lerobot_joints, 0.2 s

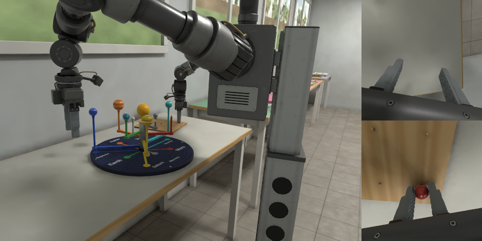R joints 93 64 -125 83 -58 5 -84, 458 -571 32, 0 0 -100, 24 -97 0, 25. L joints 125 48 -131 114 -69 16 -159, 474 371 231, 0 0 -100, -77 64 0, 65. Torso joints 721. Base. Camera -38 995 469, 29 -92 -26, -95 -30 3
{"right_j1.pos": 92.7, "right_j2.pos": 64.4, "right_j3.pos": -125.0, "right_j4.pos": 82.7, "right_j5.pos": -58.0, "right_j6.pos": 5.2, "right_j7.pos": -84.2, "right_grip.pos": 22, "left_j1.pos": 125.2, "left_j2.pos": 47.6, "left_j3.pos": -130.8, "left_j4.pos": 113.8, "left_j5.pos": -68.7, "left_j6.pos": 15.7, "left_j7.pos": -158.9, "left_grip.pos": 59, "t1.pos": 721.4, "forward.pos": 0.0, "left.pos": 0.0, "turn_left.pos": 0.0}

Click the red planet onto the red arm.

{"right_j1.pos": 92.7, "right_j2.pos": 64.4, "right_j3.pos": -125.0, "right_j4.pos": 82.8, "right_j5.pos": -58.1, "right_j6.pos": 5.1, "right_j7.pos": -84.2, "right_grip.pos": 9, "left_j1.pos": 125.2, "left_j2.pos": 47.6, "left_j3.pos": -130.8, "left_j4.pos": 113.9, "left_j5.pos": -68.7, "left_j6.pos": 15.7, "left_j7.pos": -158.9, "left_grip.pos": 59, "t1.pos": 721.4, "forward.pos": 0.0, "left.pos": 0.0, "turn_left.pos": 0.0}
